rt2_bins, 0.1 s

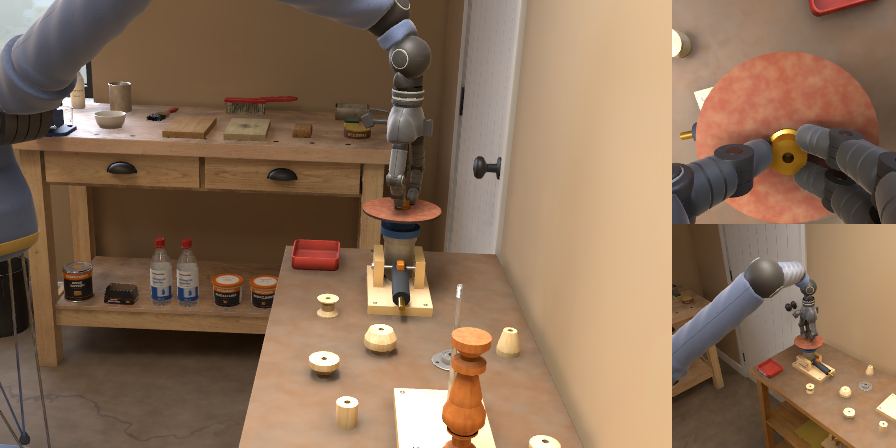R 485 -892 1054, 0 0 -100, 95 31 0, 15, tips 0 -20 176, 15 18 177, -15 18 178. Base. Camera -795 -1697 1504, 76 57 -32, 61 -79 4

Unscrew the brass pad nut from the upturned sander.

0 128 127 129 129 129 169 255 128 128 128 128 128 128 128 128 128 128 128 128
